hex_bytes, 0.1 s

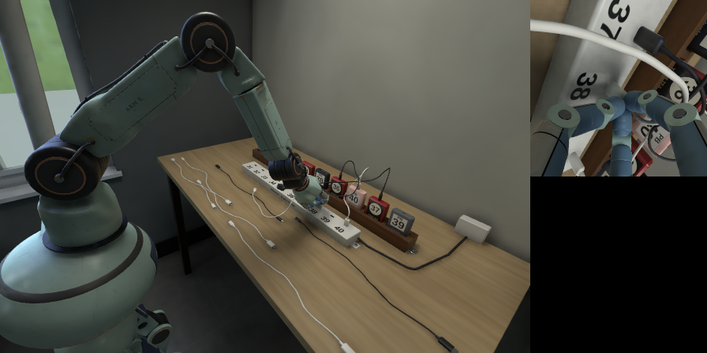R 199 488 727, 53 73 43, 62 -68 40, 2, tips 0 -2 145, 10 8 148, -8 8 147. Base. Camera 556, 2 48 88, 100 -3 0

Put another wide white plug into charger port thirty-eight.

8068217E0800800800FFF800800800800800800800800800800800800
